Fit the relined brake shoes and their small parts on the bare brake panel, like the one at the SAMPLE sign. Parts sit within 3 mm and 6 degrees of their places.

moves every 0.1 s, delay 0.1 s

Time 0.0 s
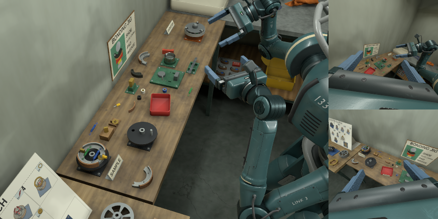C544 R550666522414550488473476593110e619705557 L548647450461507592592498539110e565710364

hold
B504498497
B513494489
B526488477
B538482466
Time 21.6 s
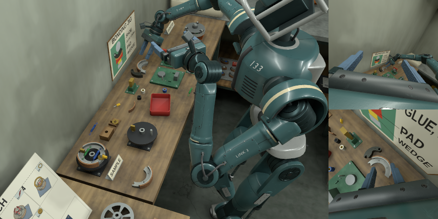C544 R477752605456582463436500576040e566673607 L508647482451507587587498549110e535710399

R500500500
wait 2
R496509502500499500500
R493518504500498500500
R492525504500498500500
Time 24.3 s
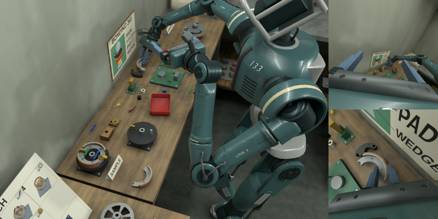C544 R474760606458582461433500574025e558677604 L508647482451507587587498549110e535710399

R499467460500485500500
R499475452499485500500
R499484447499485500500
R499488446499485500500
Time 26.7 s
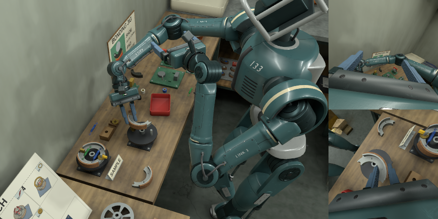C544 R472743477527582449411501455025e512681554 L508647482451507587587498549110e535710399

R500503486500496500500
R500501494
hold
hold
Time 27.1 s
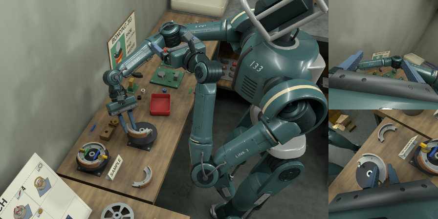C544 R471744469530582451414500448025e510682545 L508647482451507587587498549110e535710399

R500500500
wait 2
R503511502500498500500
R506521503500497500500e501507498
R506522502500497500500
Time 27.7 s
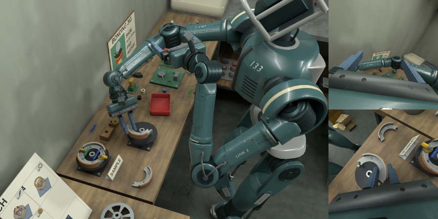C544 R472747469531582452415500447025e510683544 L508647482451507587587498549110e535710399

R502515501
R502509503
R501505504
R500502503
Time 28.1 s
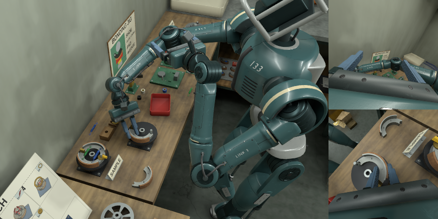C544 R474753470531582452416500445025e511686544 L508647482451507587587498549110e535710399

hold
R500501501
hold
R500501501500500500510
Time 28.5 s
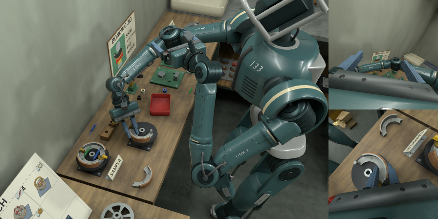C544 R474754471531582452416500446025e511686544 L508647482451507587587498549110e535710399

R500501501500500500508
hold
hold
hold
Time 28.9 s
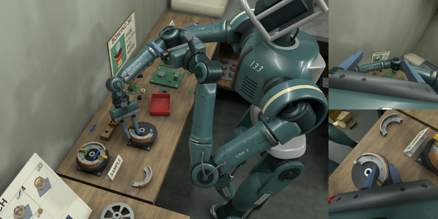C544 R474754471531582452416500446033e511686544 L508647482451507587587498549110e535710399

hold
R500493500
R500485499
R501479494499505500500
R502479490500511500500
R503486485500516500500
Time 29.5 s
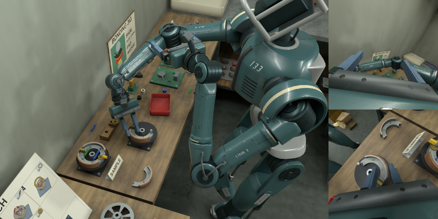C544 R474749470530582451415500448033e511684546 L508647482451507587587498549110e535710399

R504494481500519500500
R505500479500519500500
R505501479500519500500
R505503479499520500500
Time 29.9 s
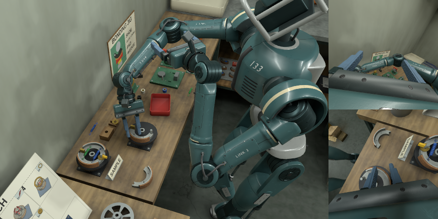C544 R475745463517582446404500471033e511680550 L508647482451507587587498549110e535710399

R505504479499520500500
R505504480500520500500
R505505480500520500500e495481486
R504505481500520500500
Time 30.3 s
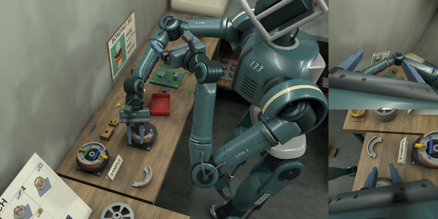C544 R478747454501582443400500499033e510677549 L508647482451507587587498549110e535710399

R505505481500520500500
R505505481500520500500
R504506482500520499500
R504506482500520499500
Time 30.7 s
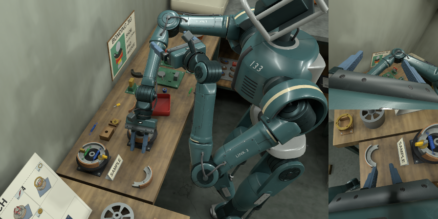C544 R480749446484582445404499527033e508667539 L508647482451507587587498549110e535710399

R505506482500520500500
R505506482500520500500
R504505482500520500500
R504505482500521500500
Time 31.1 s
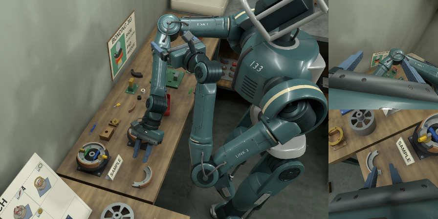C544 R482751438470582451415500552033e508667529 L508647482451507587587498549110e535710399

R505505482500520500500
R505506483500520500500
R505506483500520501500
R506506483500520501500
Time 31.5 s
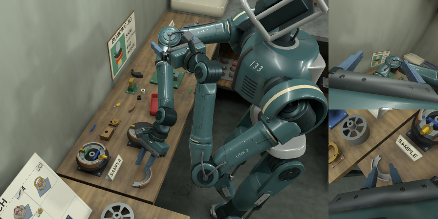C544 R484753431457582462434500575033e509674519 L508647482451507587587498549110e535710399

R506505483500518500500
R504504487500515500500
R503503491500511500500
R502502495500506500500
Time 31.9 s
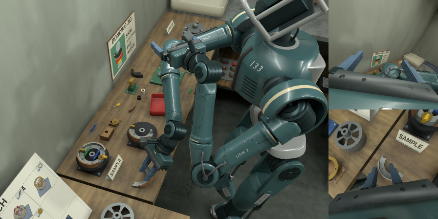C544 R486756424449582475456500590033e513680507 L508647482451507587587498549110e535710399

hold
R500500499500501500500
hold
hold
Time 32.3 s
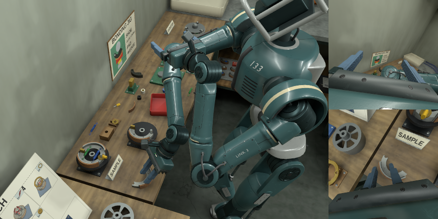C544 R486756423447582478461500592033e514681504 L508647482451507587587498549110e535710399

hold
hold
R496505497500500500507
R492509494
R492514494
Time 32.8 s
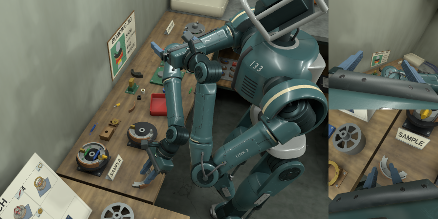C544 R486757422447582478461500592038e514682503 L508647482451507587587498549110e535710399

R495515496
R498515499e504506495
R500512500
R500507500
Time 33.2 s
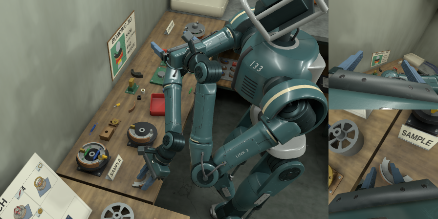C544 R483763421447582478461500592040e516686501 L508647482451507587587498549110e535710399

R500504499
hold
hold
hold
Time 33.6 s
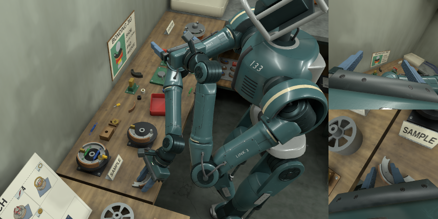C544 R483765420447582478461500592040e517687500 L508647482451507587587498549110e535710399

R500500500500500500475
hold
hold
hold
R500500500
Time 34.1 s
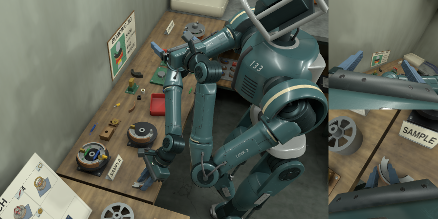C544 R483765420447582478461500592026e517687500 L508647482451507587587498549110e535710399

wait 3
R500489500500496500500
R501479500500492500500
R501470502500487500500
R502468504500482500500
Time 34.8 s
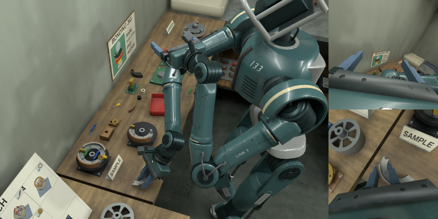C544 R484761420448582475456500590026e515684502 L508647482451507587587498549110e535710399

R502467507500480500500
R503469511500480500500
R503471516500481500500
R503475521500481499500e493474535 Le500501500
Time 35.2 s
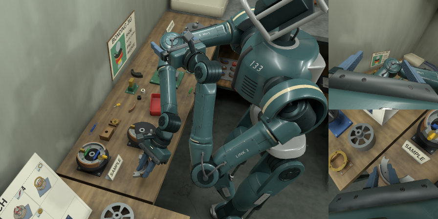C544 R485747423457582462434499575026e510673514 L508647482451507587587498549110e535710399

R503480525500480499500e496475538
R503484528500480500500e498480539 Le500500500
R504488531500480500500e500484539
R504490531500481500500
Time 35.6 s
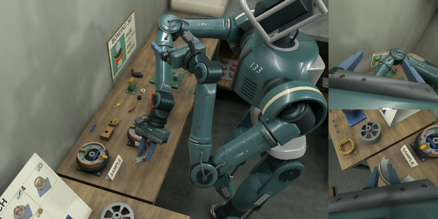C544 R486739433469582451415500553026e508664529 L508648482451507587587498549110e534710399

R504496532500481500500
R504497533500480500500
R504499534500480500500
R505500534500480500500
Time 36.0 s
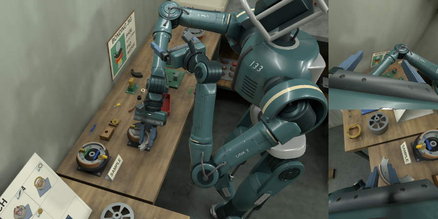C544 R487736447484582444404500527026e509660545 L508647482451507587587498549110e535710399

R505501533501480500500
R505502534501479500500
R504503534500479500500
R504504534500480500500
